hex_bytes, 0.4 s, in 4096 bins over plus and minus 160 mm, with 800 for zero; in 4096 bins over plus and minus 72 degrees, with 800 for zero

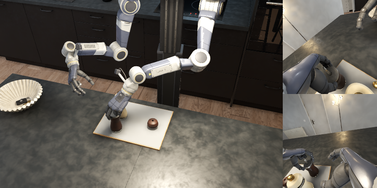R -304 898 1093, 69 64 -33, -43 0 -90, 70, tips 15 5 125, 24 89 126, 6 90 126, -10 40 66, -21 39 60. L -164 974 984, -15 98 14, 69 0 73, 46, tips 16 -17 124, 24 -78 125, 6 -79 125, -10 -42 56, -22 -41 51. Base. Camera 2014, -2 66 76, 100 3 0

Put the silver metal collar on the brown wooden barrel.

8008008008008008004608008008008008008008008008008008008008008008008008008008008008005FB80189A8018017967FF8007867F780180F81E7FC80080C800800800
